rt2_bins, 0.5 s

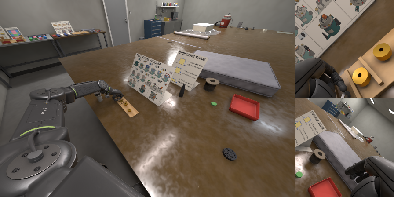R 547 -346 388, 25 5 -97, 95 20 26, 81, tips 13 -10 103, 18 89 104, 3 90 105, -11 90 102, -24 88 86. L 538 512 10, 0 0 -100, -92 38 0, 6, tips 15 -25 91, 15 -50 92, 5 -37 54, -8 -35 49, -18 -34 44. Base. Head 27 43. Camera 127 38 568, 65 33 -68, 45 -89 0

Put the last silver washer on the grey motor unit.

0 128 128 128 128 128 128 0 128 128 128 128 128 128 128 128 128 128 128 128 128 128 128 127 128 149 128 128 128 255 128 128 128 128 128 128 128 128 128 128 128 128 128 128 128 128 128 128 128 128
